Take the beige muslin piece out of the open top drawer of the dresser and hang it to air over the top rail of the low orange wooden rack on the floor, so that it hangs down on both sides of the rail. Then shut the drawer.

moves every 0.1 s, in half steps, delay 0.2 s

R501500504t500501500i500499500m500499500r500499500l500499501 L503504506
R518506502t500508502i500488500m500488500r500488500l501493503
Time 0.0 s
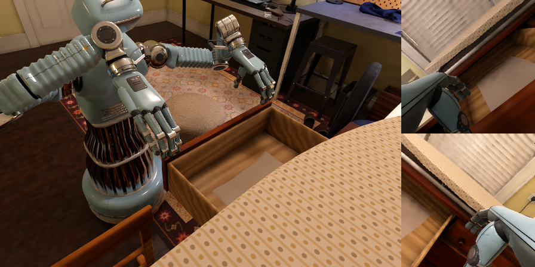C540 R479603368500600499566499425108t516523626i525655627m507655627r489656622l472656603e396582364 L551620453500600500433500574108t516477626i525345627m507345627r489344622l472344603e530629537

R541512503t500510502l500491503
R568522506t500511500i500488500m500488500r500488500l500488501
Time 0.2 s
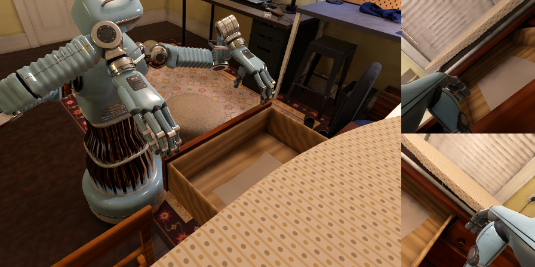C540 R479603369500600499566499425108t516524626i525654627m507654627r489655622l472655604e396581364 L551620453500600500433500574108t516477626i525345627m507345627r489344622l472344603e530630538

R587526507t500511499i500488500m500488500r500488500l500489499
R597530506t500511499i500488500m500488500r500488500l500489499 L501502501
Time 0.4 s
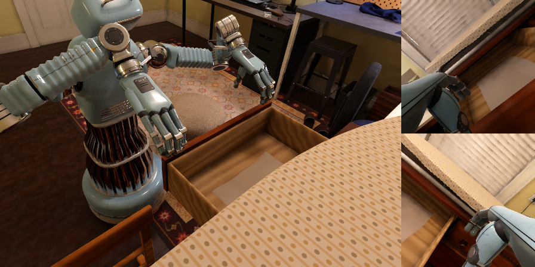C540 R483604369500600499566499425100t516529628i525645627m506646627r489646622l473649607e400582364 L551620453500600500433500574108t516477626i525345627m507345627r489344622l472344603e530630538

R602530507i500488500m500488500r500488500l500489500
R602530507t500507499i500488500m500488500r500488500l500488500
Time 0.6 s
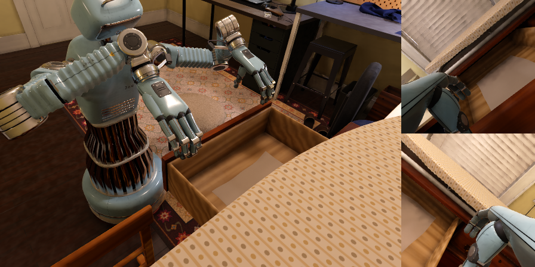C540 R495607370499600499566500425085t516535629i525637627m506637627r489637622l473639606e409583365 L551620453500600501433500574108t516477626i525345627m507345627r489344622l472344603e530630538

R600532506t500509500i500488500m500488500r500488500l500488500e539518510
R596540507500500497500t500512500i500490500m500490500r500490500l500495500e534520510
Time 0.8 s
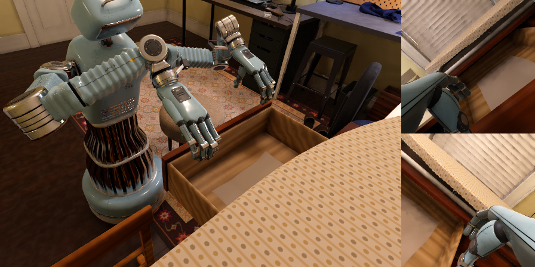C540 R503610370499600499566500425073t516542628i525631627m506631627r489632622l473634606e418585367 L551620453500600501433500574108t516477626i525345627m507345627r489344622l472344603e530629538

R590552507t500512500i500495500m500495500r500495500l500495500
R576570503i500499500m500499500r500497500
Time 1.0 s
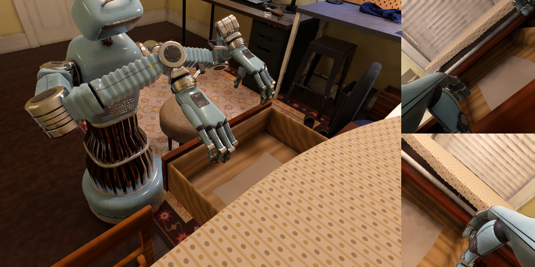C540 R517614371499600499566500424058t516547628i525621627m506622627r489622622l473624606e427587371 L551620453500600501433500574108t516477626i525345627m507345627r489344622l472344603e530629538

R557584502t500503500i500496500m500497500r500499500
R535594503t500504499i500499500m500499500
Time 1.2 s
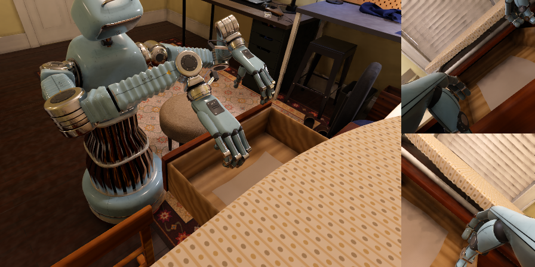C540 R526620372499600500566501424047t516555628i525618627m506619627r489619622l473623606e435589374 L551620453500600501433500574108t516477626i525345627m507345627r489344622l472344603e530629538

R518602502t500503500i500497500m500498500e477554478
R508604500t500508500i500496500m500497500e469552475
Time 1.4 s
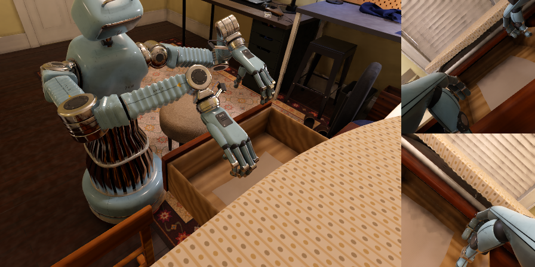C540 R531630372499600500566500425044t516557628i525617627m506618627r489618622l473621606e439594376 L551620453500600501433500574108t516477626i525345627m507345627r489344622l472344603e530629538

R504604502t500501500i500501500m500501500e471556478
R501596501m500501500e470554479
